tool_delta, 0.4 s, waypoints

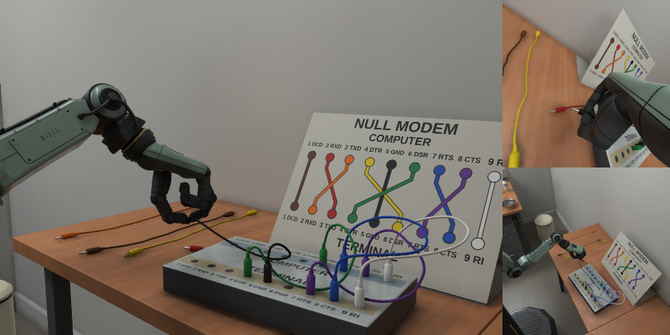R -111 258 890, 16 98 -8, 93 -12 35, 0, tips 23 43 128, 25 66 130, 8 54 76, -14 51 68. Base. Camera 326, 0 17 99, 100 0 0

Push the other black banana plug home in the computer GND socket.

R454533441478472470501t502515492i503485491m500500500r500499500 B500500500
